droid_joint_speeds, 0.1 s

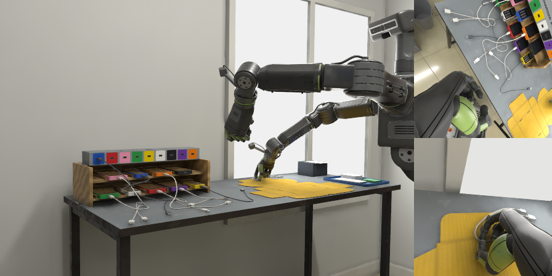R joints 84 24 -122 62 -124 60 -50, 650 -273 -2, 22 10 -97, 43 -90 1, 0, tips 19 38 106, 22 50 108, 7 43 72, -10 40 64, -21 39 57. L joints 115 78 -113 76 -52 77 -121, 471 416 265, -5 -90 -42, -55 -33 77, 6, tips 17 -32 106, 18 -62 108, 6 -43 74, -10 -40 66, -21 -39 59. Torso joints 421. Base. Camera 45 1594 303, 43 -90 -5, -90 -43 1

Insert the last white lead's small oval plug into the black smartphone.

[0.12, 0.08, 0.01, 0.18, 0.01, 0.09, 0.01, 1.00, 0.000, 0.000, 0.000, 0.000, 0.000, 0.000, 0.000, 0.000, -0.012, 0.000, -0.003, -0.012, 0.000, 0.000, 0.000, 0.01, 0.02, 0.00, 0.02, -0.01, 0.00, 0.01, 0.94, 0.000, 0.000, 0.000, 0.000, 0.000, 0.000, 0.000, 0.000, 0.000, 0.000, 0.000, 0.000, 0.000, 0.000, 0.000, 0.000, 0.000, 0.000, 0.00]
